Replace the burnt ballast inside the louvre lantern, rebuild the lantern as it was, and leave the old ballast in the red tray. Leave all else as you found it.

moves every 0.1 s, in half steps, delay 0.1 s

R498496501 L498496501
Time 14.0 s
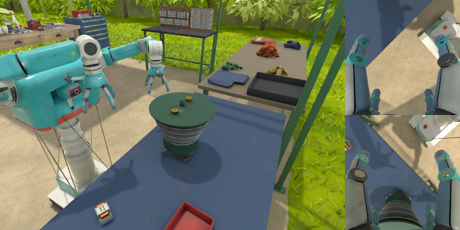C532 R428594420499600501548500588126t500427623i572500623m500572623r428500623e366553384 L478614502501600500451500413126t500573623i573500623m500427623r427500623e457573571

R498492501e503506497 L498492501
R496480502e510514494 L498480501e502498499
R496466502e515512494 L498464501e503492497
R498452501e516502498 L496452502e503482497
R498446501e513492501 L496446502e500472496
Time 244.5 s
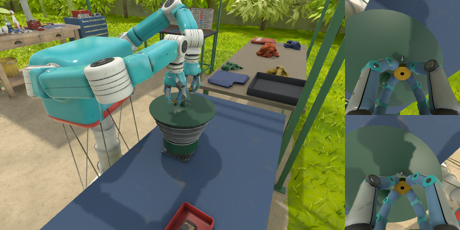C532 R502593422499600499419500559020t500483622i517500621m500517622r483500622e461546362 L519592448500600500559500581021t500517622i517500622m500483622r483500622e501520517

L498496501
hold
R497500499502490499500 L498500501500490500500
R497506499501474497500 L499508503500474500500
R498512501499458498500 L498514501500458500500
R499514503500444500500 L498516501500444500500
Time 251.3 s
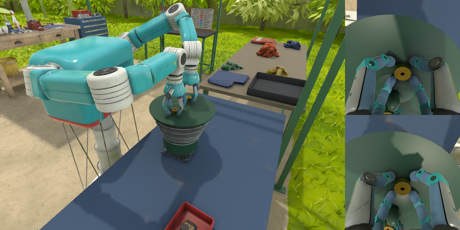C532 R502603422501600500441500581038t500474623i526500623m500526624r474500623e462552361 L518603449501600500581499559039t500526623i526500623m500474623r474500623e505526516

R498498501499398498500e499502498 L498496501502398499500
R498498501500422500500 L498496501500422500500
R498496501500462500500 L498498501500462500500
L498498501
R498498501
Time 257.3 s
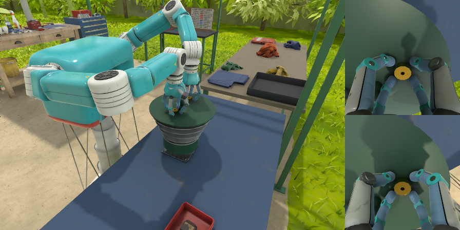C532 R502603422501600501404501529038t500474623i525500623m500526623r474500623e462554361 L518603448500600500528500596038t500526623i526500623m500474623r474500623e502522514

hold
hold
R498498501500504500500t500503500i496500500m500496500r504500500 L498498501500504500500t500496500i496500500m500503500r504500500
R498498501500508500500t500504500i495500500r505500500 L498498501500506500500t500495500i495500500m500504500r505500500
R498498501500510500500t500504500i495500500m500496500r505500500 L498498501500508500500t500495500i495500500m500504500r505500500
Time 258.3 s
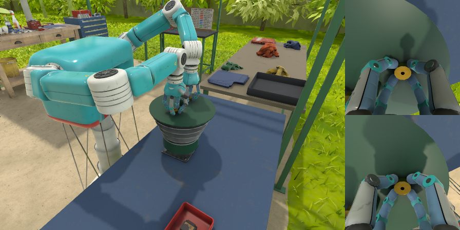C532 R502603422501600501406500534025t500481623i519500623m500519623r481500623e462553361 L518603449500600501533499594026t500519624i519500623m500480623r480500624e502523514

R498496501499598498500t500515492i476500486m500478487r523500486 L498496501500598500500t500486492i481500489m500518490r520500488
R498496501502600499500t500513493m500479488e498488501 L498496501500600500500t500486493r520500489
R498496501502602499500 L498496501500600500500m500517491
R498496501502602499500i478500487r522500488 L498496501498602501500r519500490
R498496501502602499500 L498496501498602501500
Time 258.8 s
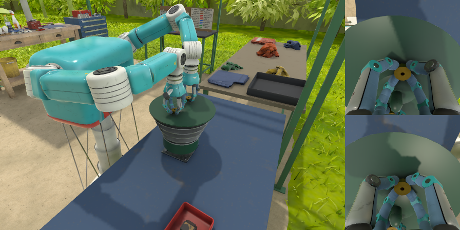C532 R502604422501600500466500594020t500483621i517500622m500517621r483500622e461551361 L518603449500600501594499534022t500518622i517500622m500482621r482500622e506528517

R498494501502602499500e499484504 L498496501499602498500e508514506
R498496501502602499500 L498496501500602500500
R498496501502602499500 L498496501500602500500
R498496501502600499500 L498496501500600500500
R498496501500600500500e500486506 L498496501498600501500
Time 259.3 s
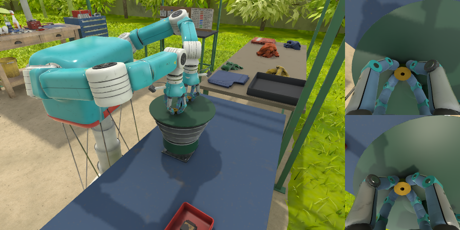C532 R502604422501600499558500581020t500483621i517500622m500517621r483500622e461548362 L518603449501600500581499442022t500517622i517500622m500482621r482500622e509534519

R498494501500602500500 L498496501498602501500
R498496501502602499500 L498496501500600500500
R498496501502600499500e496484501 L497496499500600500500e504512501
R498496501502600499500 L498496501500602500500
R498496501501602497500 L498496501500602500500i481500489m500518490r521500488
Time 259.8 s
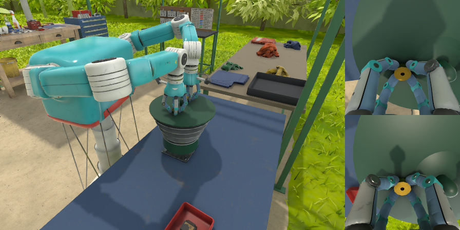C532 R502604422499600499600501500020t500483621i517500622m500517621r483500622e461544363 L519603448500600499500499400022t500517622i517500622m500482621r482500622e511539520

R498494501501596497500 L498496501500594500500t500486492
R498494501500560500500 L498496501500560500500
L498496501500522500500
hold
R498496501500500500500
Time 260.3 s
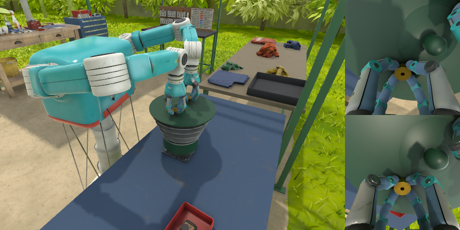C532 R502604422499600500580501439020t500483621i517500622m500517621r483500622e461542363 L519603448500600500439500421021t500517622i517500621m500482621r482500622e512542521

Rt500509495i483500491m500484492r517500491 Lt500489495i485500493m500514493r516500492
R498494501500496500500t500503499i494500498m500495498r506500498 L496496501500496500500t500496499i495500498m500505498r506500498
R498496501499490498500t500499500i501500500m500501500r499500500 L496494501500490500500t500501500i501500500m500499500r499500500
R498496501499484498500t500498500i502500500m500502500r498500500 L496496501500482500500t500502500i502500500m500498500r498500500
R498496501500472500500t500497500i503500500m500503500r497500500 L498496501500472500500t500503500i502500500m500497500r497500500
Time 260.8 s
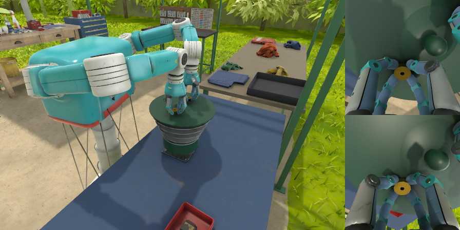C532 R502604422500600499583500443024t500481622i518500623m500518622r481500623e461543363 L518603448500600499444499417025t500519623i519500622m500481622r481500623e512542521

R498498501500442500500t500496500i504500500m500504500r497500500e500500500 L498496501500442500500t500504500i503500500m500497500r496500500
R496498501498414501500t500495500i506500500m500505500r495500500 L498496501500414500500m500498500
R496496501498402501500t500496501m500504501r495500500 L498498501502402499500t500503500i504500500m500497501r496500500e492478496
R498498501498398501500m500503501 L498498501502398499500t500503500m500497501
R499498498498398501500i502500500m500502501 L498496501499398498500i503500500m500497501
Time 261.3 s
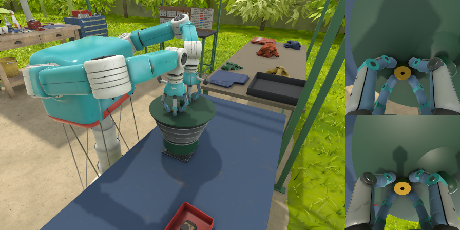C532 R502603422500600499600500509035t500475622i524500623m500524623r476500623e461544363 L519603449500600500509500400033t500524623i523500622m500477622r476500622e511538520

R498498501498398501500t500499500 L498498501499398498500i502500501r498500501
R498496501500398500500t500499500m500501500 L498496501500398500500m500498501
R496498501500398500500m500501500 L498496501500398500500
R498498501498400501500e499506496 L498496501500398500500
R498498501497398499500 L496498501500400500500
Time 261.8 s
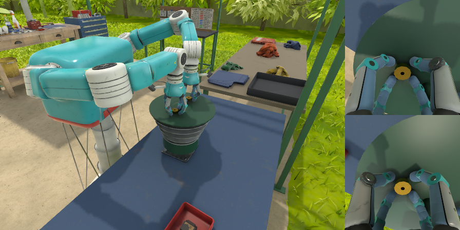C532 R502604422501600500550500587038t500474623i526500623m500525623r474500623e461548361 L519603448501600499587499451038t500525623i526500623m500474623r474500623e509534519

R498496501497398499500 L498498501502400499500e487476487
R498498501498398501500 L497496499502398499500
R498498501498398501500 L497496499500398500500
R498498501498400501500 L499498503500400500500
R498496501498400501500 L499496503500400500500
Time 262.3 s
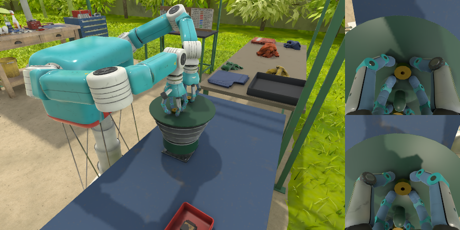C532 R502604422501600500457501590038t500474623i526500623m500526623r474500623e462551361 L518603448500600500590500543038t500525623i526500623m500474623r474500623e506528517

R498496501498398501500e499504498 L497496499500398500500
R498498501498398501500 L497498499500398500500
R498496501500406500500 L498498501502406499500
R498496501500442500500 L499496503502442499500
R498498501500480500500 L498496501499480498500
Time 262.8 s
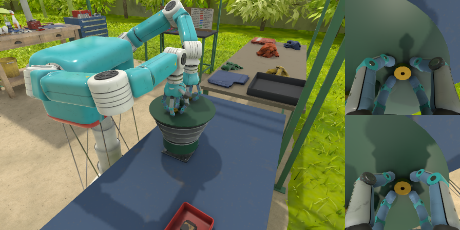C532 R502603422501600501403500523038t500474623i526500623m500526623r474500623e462553361 L518603449500600501523499597038t500525623i526500623m500474623r474500623e503523514

hold
hold
R497496499500504500500t500504500i496500500m500496500r504500500 L498496501500504500500t500497501i496500500m500505500r505500500
R497496499500508500500m500495500 L498496501500508500500t500496501i495500500m500506500
R498496501499510498500t500504500i496500500m500495500r504500500 L498498501500510500500t500496500i495500500m500506500r506500500
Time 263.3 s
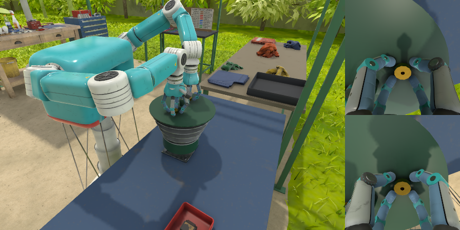C532 R502603422501600501402500521035t500476623i524500623m500524623r476500623e462554361 L518603449500600501521499598034t500524623i524500623m500476624r476500623e502522514

R498498501499510498500t500504500i496500500m500495500r505500500 L498498501500510500500t500495500i495500500m500505500r505500500
R498498501500514500500t500504500i496500500m500496500 L498496501500514500500t500495498i494500497m500507497r507500497
R498498501500522500500t500503499i494500498m500494498r505500498 L498496501500522500500t500497500i497500500m500502500r502500500
R498498501500552500500t500508496i488500494m500486493r513500494 L498498501500552500500t500495498i493500497m500508497r508500497
R498498501502584499500t500510495i485500492m500483491r516500492e498486501 L498498501500584500500t500490496i486500494m500516493r515500493
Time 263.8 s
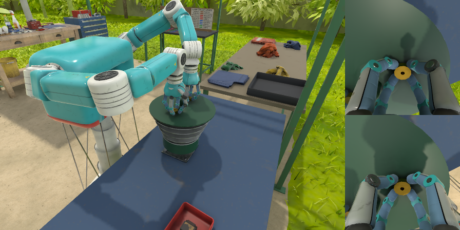C532 R502604422501600501408501538024t500481623i518500622m500519623r481500623e462553361 L518603449500600501538499592024t500519623i519500623m500482623r481500623e503523514

R498496501502598499500i487500494 L498498501500598500500t500487492i480500489m500521488r521500488
R498494501502602499500i487500493r515500492 L498496501500602500500t500489494i483500491m500518490r518500490
R498496501502602499500i488500494m500486493r514500493 L498496501500602500500t500491495i485500492m500516491r515500492e509516508
R498496501500602500500 L498496501500600500500t500489495i483500491m500518490r518500491
R498494501500602500500e499484504 L498496501500602500500t500488494i482500490m500519489r519500490
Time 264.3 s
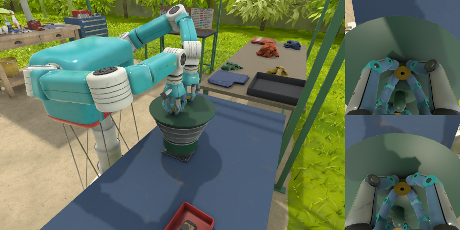C532 R502604422501600500475500597021t500483622i517500621m500517622r482500622e461551361 L518603449501600500597499525021t500518622i517500622m500483623r483500622e506528517

R498496501502602499500 L498496501500602500500i481500490m500520489
R498496501502602499500 L498496501500602500500t500487494
R498494501502602499500 L498496501500602500500
R498496501500600500500i487500494m500485492r515500493e499486504 L498496501498602501500
R497496499502602499500i488500495m500486493r514500493 L498496501498602501500
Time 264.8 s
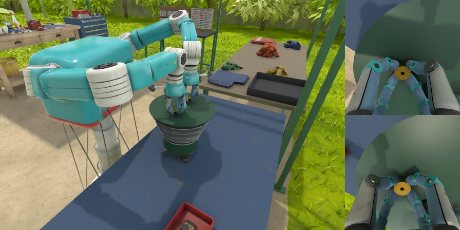C532 R502604422500600499565500576021t500483622i517500621m500517622r482500622e461548362 L518603449501600500576499435020t500517622i517500622m500484623r483500622e509534519

R497494499502602499500i487500494m500485492r515500493 L498496501500602500500t500489494i483500491m500518490r518500491
R497496499502602499500i488500494m500486493r514500493 L498496501500602500500i484500492m500517491r517500491
R498496501500602500500t500510495i486500492m500483491r516500492e497482505 L498496501500600500500t500490495i485500493m500516492r516500492
R498494501500602500500t500511494i483500491m500481490r518500490 L498496501500602500500
R497494499502600499500t500510495i486500493m500484491r516500492 L498498501500602500500i484500492m500517491r517500491e503508501
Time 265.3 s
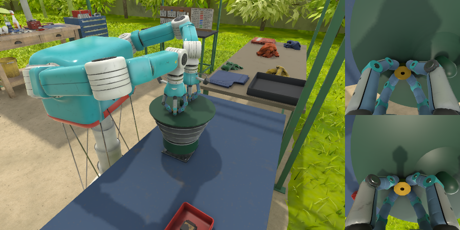C532 R502604422499600499599501490021t500483622i517500621m500517622r482500622e461545363 L518603449500600499490500400021t500517622i517500622m500483623r483500622e511539521

R497494499501594497500t500508496i488500494m500486493r513500493 L498496501500594500500
R497494499499560498500 L498496501500560500500
R498496501500522500500t500510495i485500493m500484492r515500492
Rt500511494i483500491m500482490r518500490
Rt500510495i486500493m500484492r516500492
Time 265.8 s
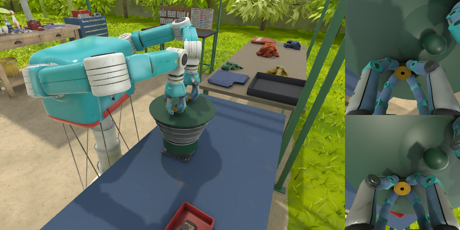C532 R502604422499600500579501439021t500483622i517500621m500517622r482500622e461542363 L519603449500600500440500420021t500518622i517500622m500483623r483500622e512541521

Rt500506497i491500496m500490495r510500495 Lt500492496i488500494m500513494r513500494
R496494499500496500500t500502499i497500499m500496499r504500499 L498496501500496500500t500497499i496500498m500504498r504500498
R496494499500490500500t500499500i501500500m500501500r499500500 L498496501500490500500t500501500i501500500m500499500r499500500
R498496501500482500500t500498500i502500500m500502500r498500500 L497496499500482500500t500502500i502500500m500498500r498500500
R498496501500472500500t500497500i502500500m500503500r497500500 L497498499500472500500t500503500i503500500m500497500r497500500
R498496501498442501500t500496500i503500500m500503500r496500500 L498498501500444500500t500504500i504500500m500496500r496500500
